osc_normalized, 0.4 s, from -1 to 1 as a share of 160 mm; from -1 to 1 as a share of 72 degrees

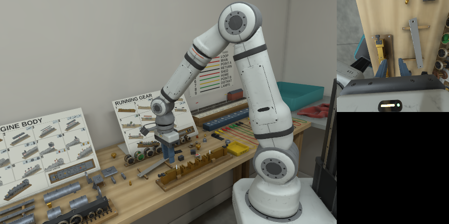R 406 -163 945, -2 0 -100, 65 -76 -1, 32. Base. Camera 289 590 1403, 13 -94 -33, -99 -11 -9

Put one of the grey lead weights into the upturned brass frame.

[-0.162, -0.506, -0.140, 0.006, -0.006, 0.021, 0.43, 0.000, 0.000, 0.000]
